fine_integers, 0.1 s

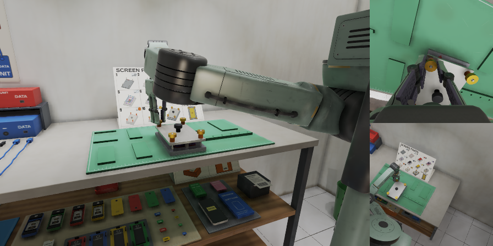R 698 297 83, 0 0 -100, 35 -94 0, 23. Base. Camera -40 462 284, 90 -33 -28, -34 -94 1
69827,29689,8288,-30874,-5623,-64,2320,0,0,0

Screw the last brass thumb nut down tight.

69727,29686,8288,-30861,-5621,71,3740,11,1,1
